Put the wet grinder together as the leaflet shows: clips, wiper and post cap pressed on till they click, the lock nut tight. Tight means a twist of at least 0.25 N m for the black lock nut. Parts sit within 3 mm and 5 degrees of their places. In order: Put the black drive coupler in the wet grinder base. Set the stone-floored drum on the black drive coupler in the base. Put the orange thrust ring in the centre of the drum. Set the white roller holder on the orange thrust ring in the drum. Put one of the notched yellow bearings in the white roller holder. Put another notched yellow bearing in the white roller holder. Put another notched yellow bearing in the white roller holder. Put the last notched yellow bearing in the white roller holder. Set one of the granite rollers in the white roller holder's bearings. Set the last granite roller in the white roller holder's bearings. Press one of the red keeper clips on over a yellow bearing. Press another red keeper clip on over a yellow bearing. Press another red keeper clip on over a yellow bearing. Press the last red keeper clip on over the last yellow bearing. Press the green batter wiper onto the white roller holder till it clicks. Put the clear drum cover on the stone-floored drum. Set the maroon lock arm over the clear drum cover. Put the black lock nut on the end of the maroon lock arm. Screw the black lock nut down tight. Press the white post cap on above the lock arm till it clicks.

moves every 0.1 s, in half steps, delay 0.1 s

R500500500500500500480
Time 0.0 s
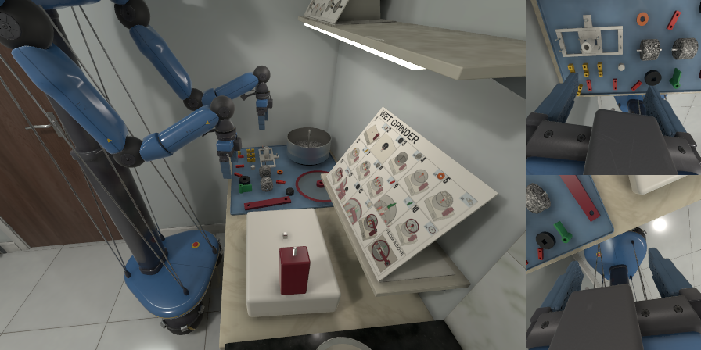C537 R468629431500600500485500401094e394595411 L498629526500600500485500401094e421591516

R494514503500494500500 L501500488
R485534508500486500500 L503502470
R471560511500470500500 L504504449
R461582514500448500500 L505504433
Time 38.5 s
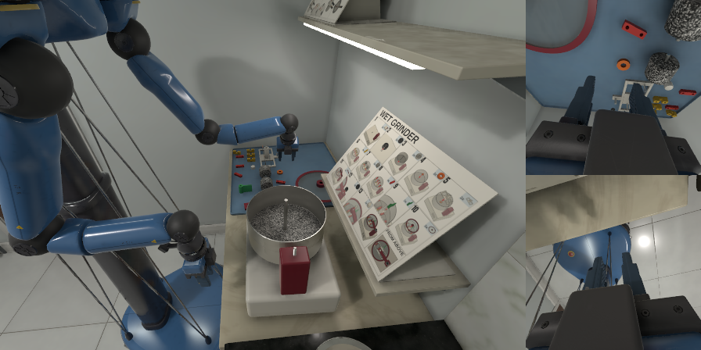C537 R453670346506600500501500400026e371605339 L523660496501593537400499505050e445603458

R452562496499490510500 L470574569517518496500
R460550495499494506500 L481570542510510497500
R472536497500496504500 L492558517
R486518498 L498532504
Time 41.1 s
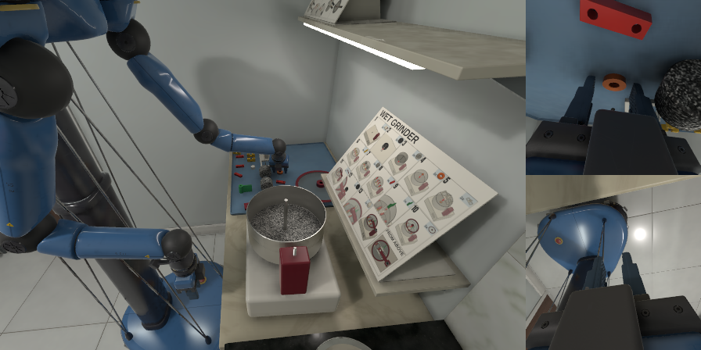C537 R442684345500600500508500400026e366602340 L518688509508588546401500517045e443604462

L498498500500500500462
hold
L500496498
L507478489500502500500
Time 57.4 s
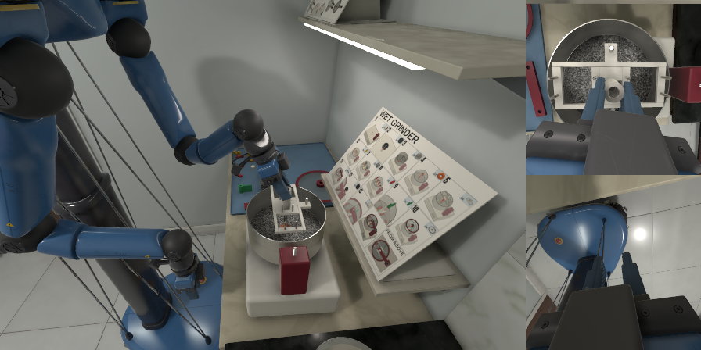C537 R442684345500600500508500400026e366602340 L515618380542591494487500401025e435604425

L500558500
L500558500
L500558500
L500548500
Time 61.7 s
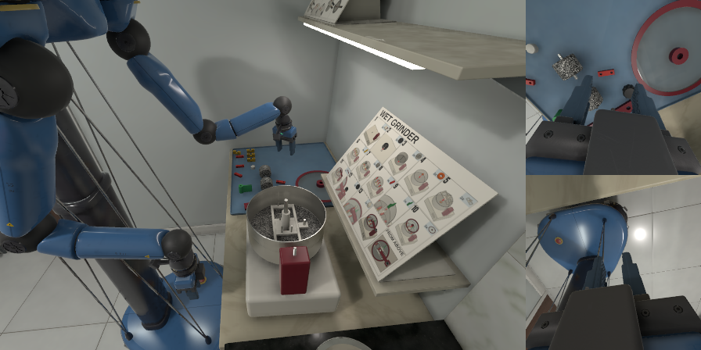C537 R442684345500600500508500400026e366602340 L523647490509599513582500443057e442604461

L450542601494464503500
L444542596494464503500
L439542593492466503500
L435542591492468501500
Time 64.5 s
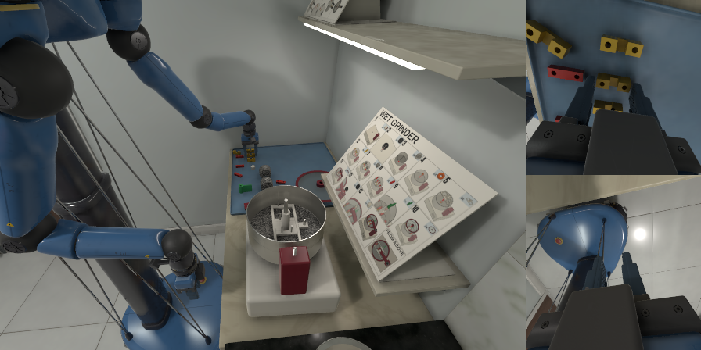C537 R442684345500600500508500400026e366602340 L478686548499600500600501508046e432600489

L498498500500500500490
L500496500500500500490
L507478493500500500490
L516454484500504498500
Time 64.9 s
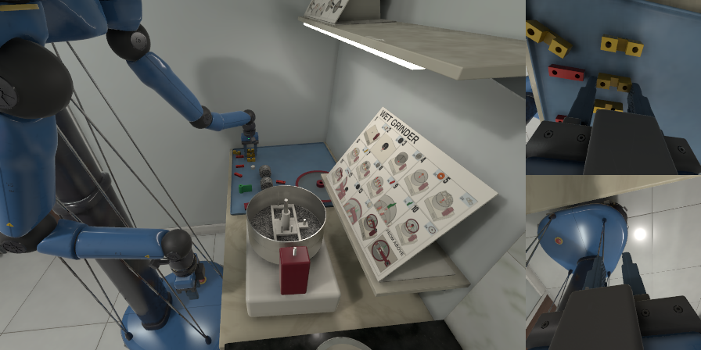C537 R442684345500600500508500400026e366602340 L478685548499600500600501508046e432600489

L531440463502512498500
L549434445507518495500
L561440427513526490500
L569450412518536482500
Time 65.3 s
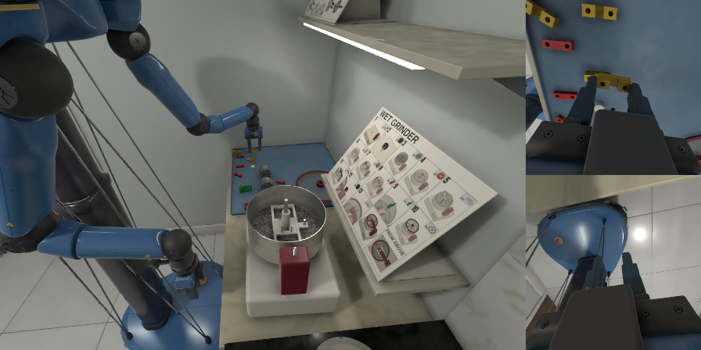C537 R442684346500600500508500400026e366602340 L486672539503600504600497497046e430605481

L570456406518542480500
L566456403516548484500
L562456401511552491500
L560456398506556499500
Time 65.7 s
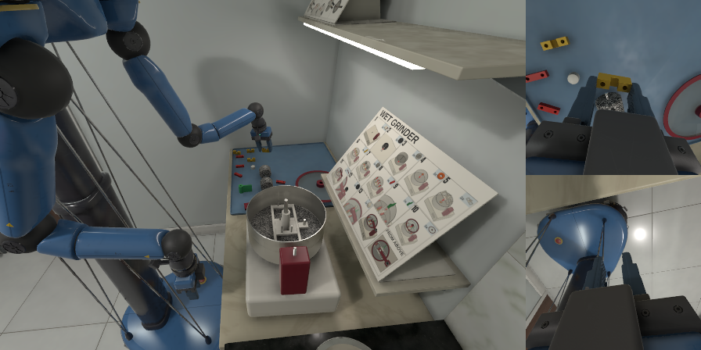C537 R442684345500600500508500400026e366602340 L501661518519597514592487463046e424610466

L557458396506560503500
L553456394507564505500
L549456393507566505500
L545456391508568503500
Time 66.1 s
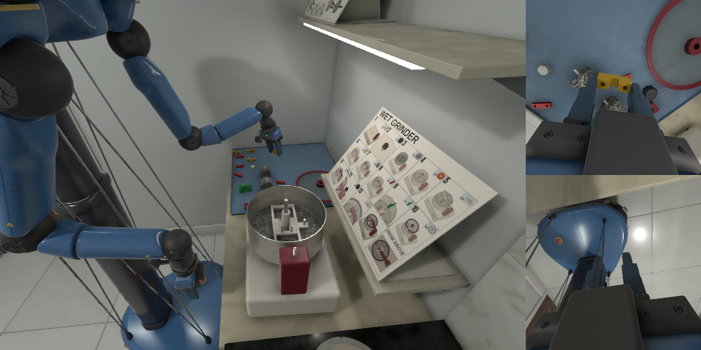C537 R442684346500600500508500400026e366602340 L512653498522597511570492429046e427610461

L540456388508570503500
L536454387508570503500
L532454387510570501500
L528456386510570501500
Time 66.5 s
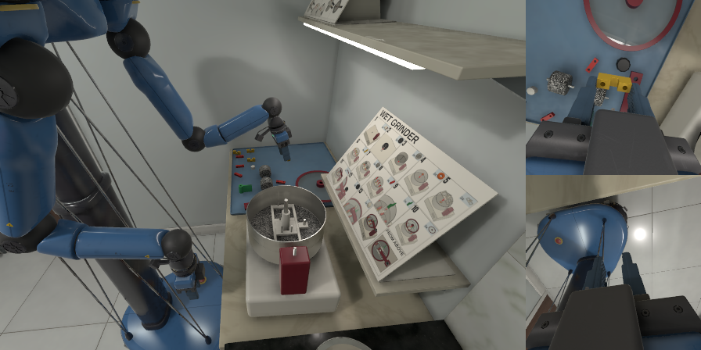C537 R442684345500600500508500400026e366602340 L522642470524597504518500402046e432609456

L524456386510568501500
L520456384508568501500
L514456385508566501500
L510456384508564499500
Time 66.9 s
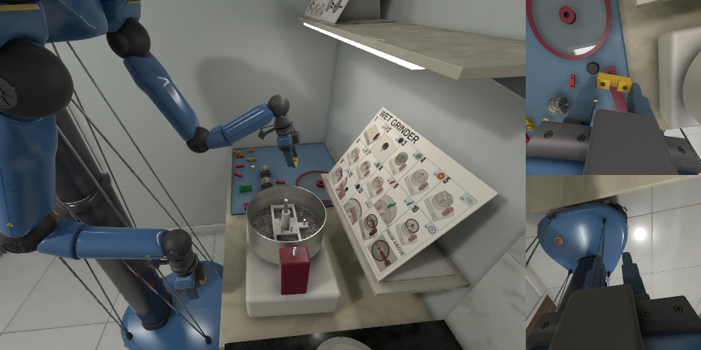C537 R442684345500600500508500400026e366602340 L527632444524597499465508407046e438607450

L506456384508562499500
L502456383508558499500
L498460383506554499500
L494462382504552498500
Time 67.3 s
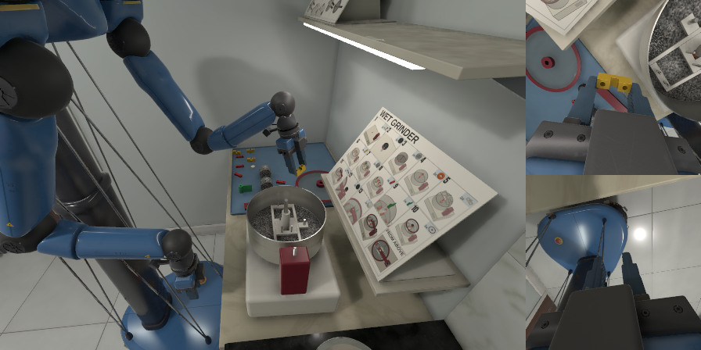C537 R442684345500600500508500400026e366602340 L528623421524597495431514429046e445603440

L488464382504550498500
L482468381504548498500
L477480385505542505500
L473496388509538511500
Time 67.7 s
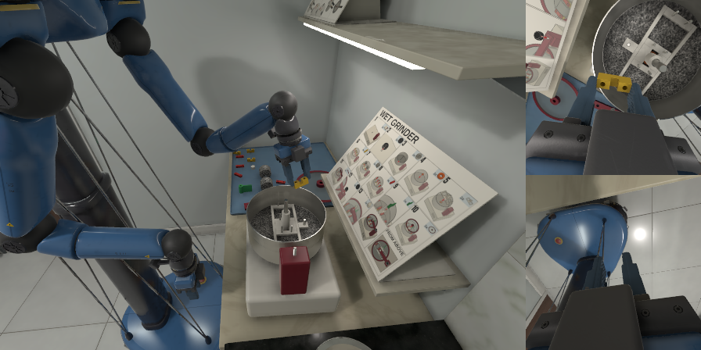C537 R442684345500600500508500400026e366602340 L525615391521597490407517466046e449598429

L472528396514532522500
L473556406519526530500
L473572420514520522500
L476576433505514509500
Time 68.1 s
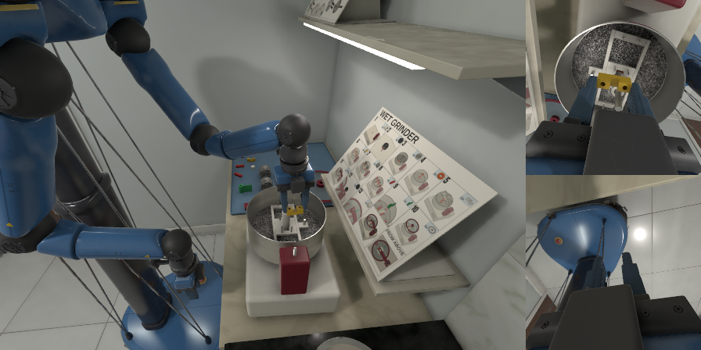C537 R442684345500600500508500400026e366602340 L518623369502600499401502490046e455589415

L484566450500508502500
L490550469
L494528485498500498500
hold
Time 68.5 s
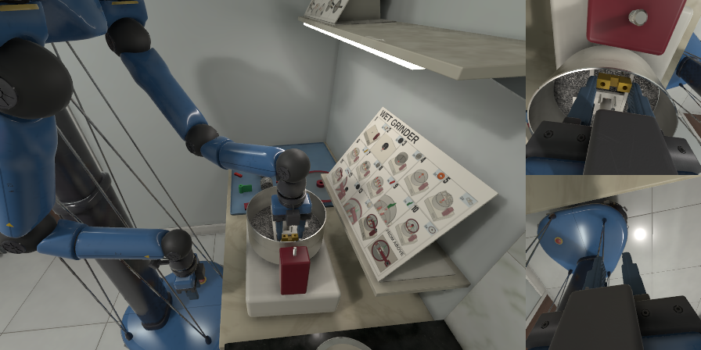C537 R442684345500600500508500400026e366602340 L515636359500600500400500496046e454586409

hold
hold
hold
L500500500
L502500500
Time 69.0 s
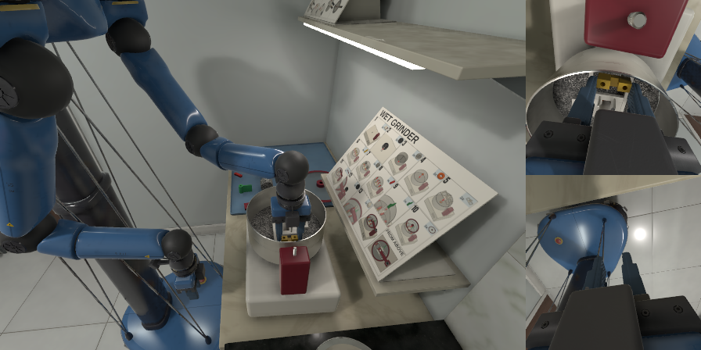C537 R442684345500600500508500400026e366602340 L515637358500600500400500495046e453586409

L504502502
L504506502500500502500
L502508500
L500510500
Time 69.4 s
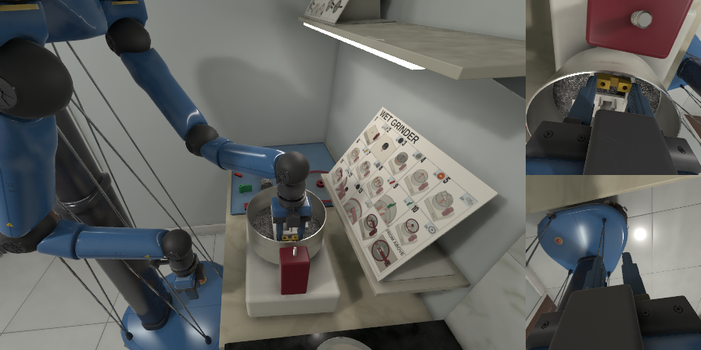C537 R442684345500600500508500400026e366602340 L515638359500600500400500495046e454586409

L500516500
L500522500
L498528500
L498530500
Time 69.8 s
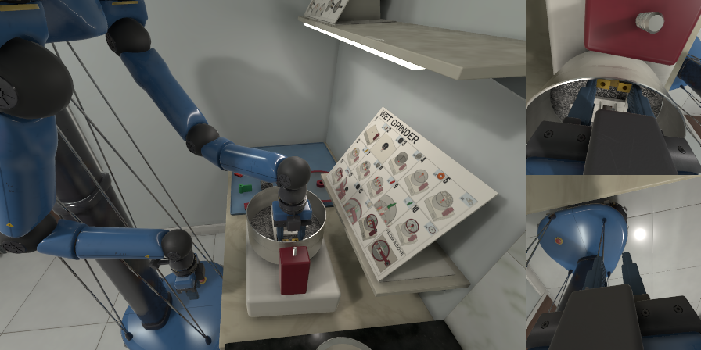C537 R442684345500600500508500400026e366602340 L516641359499600500400499495046e454586409

L500522500
L500512500
hold
L498502500500502500500
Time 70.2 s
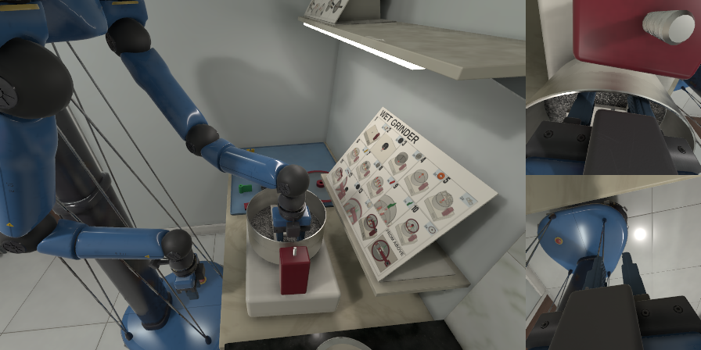C537 R442684345500600500508500400026e366602340 L515646359499600500400499495046e454586409

L500502500
hold
L500500500500500500510
L500500500500500500509
hold
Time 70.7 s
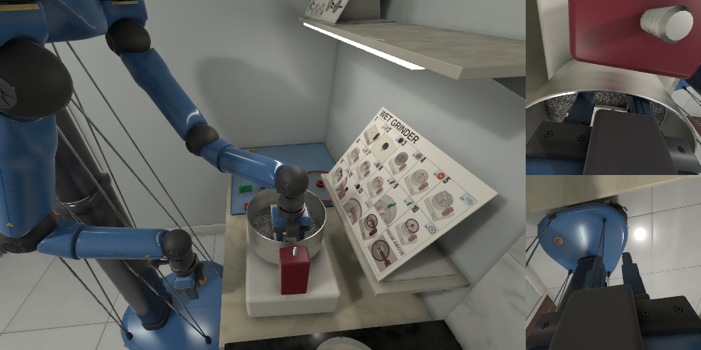C537 R442684345500600500508500400026e366602340 L515646359500600500400500496046e454586409

hold
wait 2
L500500500
hold
hold
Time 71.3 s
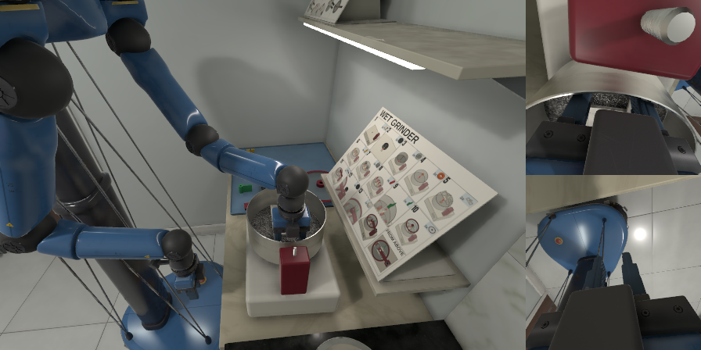C537 R442684345500600500508500400026e366602340 L515647359500600500400500496055e454586409

L500474504500500500503
L499446508
L499422512500498498500
L498410518497496496500
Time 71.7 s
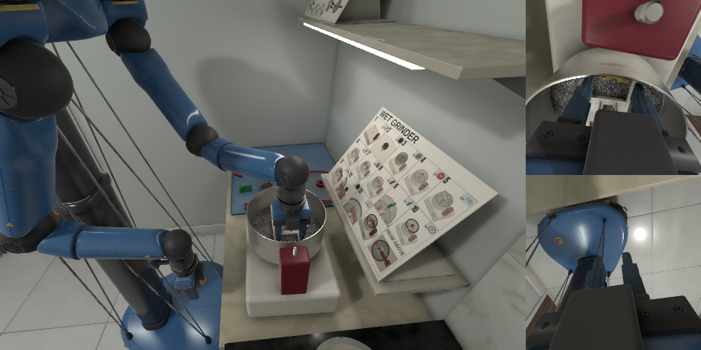C537 R442684345500600500508500400026e366602340 L515638360500600500400500496055e453587410

L495422526488494484500
L492444535481490474500
L489454545477488469500
L484462567476480465500
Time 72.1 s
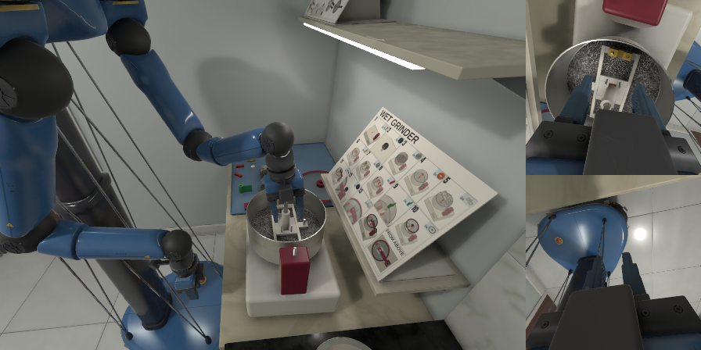C537 R442684345500600500508500400026e366602340 L514624365512599491401511491058e448594416

L479474590474468465500
L475490610481458478500
L473506622489450495500
L475516624490444503500
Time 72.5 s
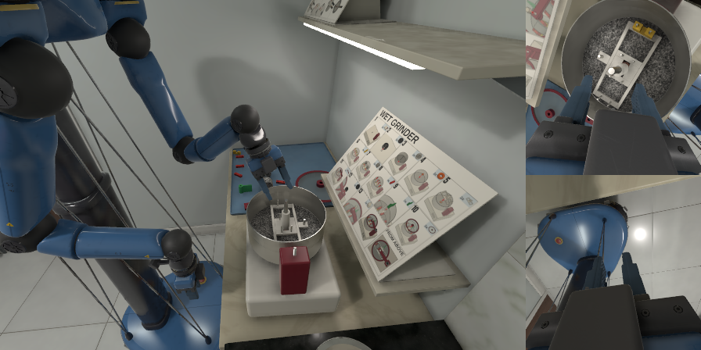C537 R442684345500600500508500400026e366602340 L510618384538591481411530465058e431607432

L477522622489438507500
L477526624487434507500
L475530624485432506500
L473536622483432506500
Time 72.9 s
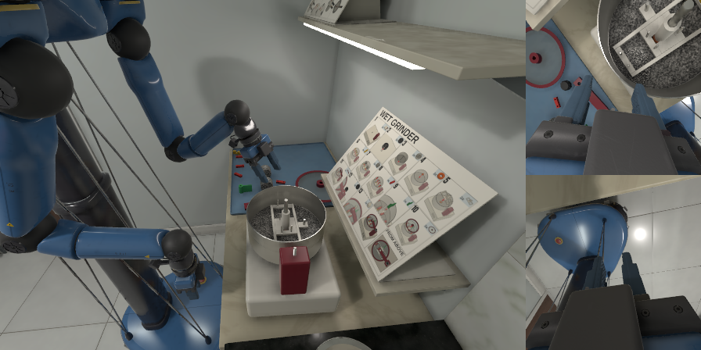C537 R443684345500600500508500400026e366602340 L504623415541591492440520422058e419612444

L474544618483430504500
L474548616483428504500
L476550614482428502500
L476552614480428500500
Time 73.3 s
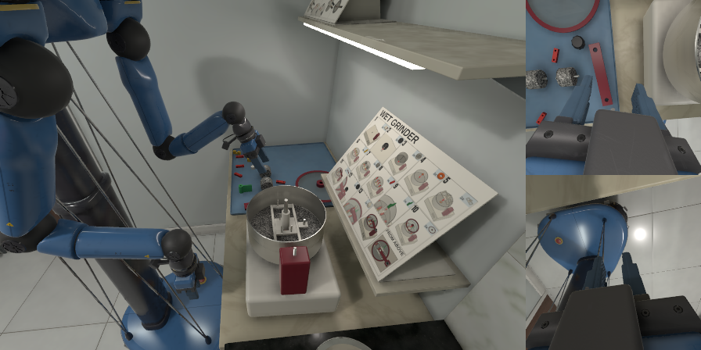C537 R442684346500600500508500400026e366602340 L498632441540592501488506401058e405614450

L476552616480428500500
L476552616482430500500
L476552614482430498500
L476552614482432498500
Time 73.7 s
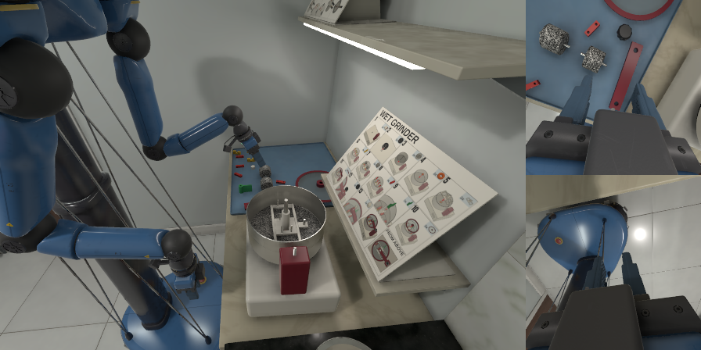C537 R442684345500600500508500400026e366602340 L494642463539592506535492407058e396614450

L476552616482434496500
L476552616482434496500
L476552614484438498500
L476552614480442512500
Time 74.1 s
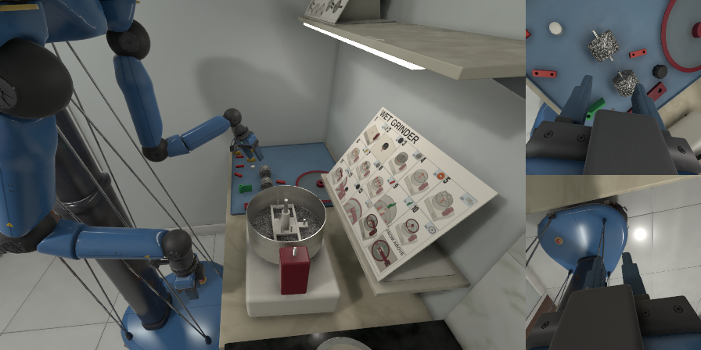C537 R442684345500600500508500400026e366602340 L488655491536593512579477443058e396614448

L477550612473444527500
L479548610470450535500
L481548609467456538500
L482544603472462531500
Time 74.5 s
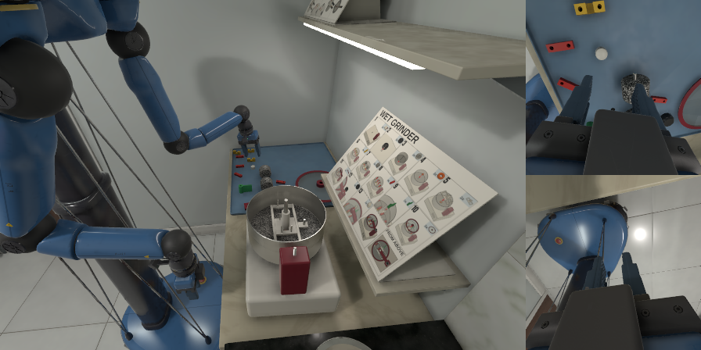C537 R442684345500600500508500400026e366602340 L483666516513599502598488482058e413613459

L480538598484468518500
L480532582493474509500
L485524563498482504500
L492514537502490500500
